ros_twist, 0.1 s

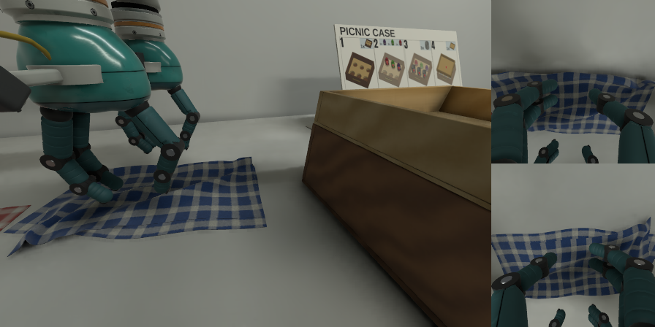R 360 131 863, 2 0 -100, -8 100 0, 43, tips 0 -31 145, 12 29 146, -12 29 146. L 482 141 864, -1 1 -100, 8 -100 -1, 42, tips 0 30 146, 12 -29 147, -12 -29 146. Base. Head 0 30. Camera 193 0 986, 87 0 -50, 0 -100 0

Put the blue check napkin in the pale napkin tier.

right_twist: {linear: {x: -0.001, y: 0.005, z: -0.065}, angular: {x: 0.04, y: 0.04, z: -0.04}}
right_gripper: {position: 0.043}
right_thumb: {thumb_x: 0.000, thumb_y: 0.000, thumb_z: 0.000}
right_index: {index_x: 0.000, index_y: 0.000, index_z: 0.000}
right_middle: {middle_x: 0.000, middle_y: 0.000, middle_z: 0.000}
left_twist: {linear: {x: -0.010, y: -0.005, z: -0.065}, angular: {x: -0.04, y: -0.04, z: -0.04}}
left_gripper: {position: 0.042}
left_thumb: {thumb_x: 0.000, thumb_y: 0.000, thumb_z: 0.000}
left_index: {index_x: 0.000, index_y: 0.000, index_z: 0.000}
left_middle: {middle_x: 0.000, middle_y: 0.000, middle_z: 0.000}
cmd_vel: {linear: {x: 0.003, y: 0.002}, angular: {z: 0.00}}
head: {pan: 0.00, tilt: 0.00}
